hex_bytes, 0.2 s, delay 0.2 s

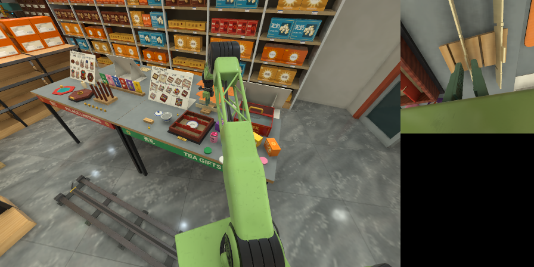R 61 689 1078, 0 100 0, 43 0 90, 18. Base. Head -16 43. Camera 745, 0 69 73, 100 0 0

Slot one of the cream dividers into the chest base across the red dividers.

8007FF859800800800D3A800800800800800
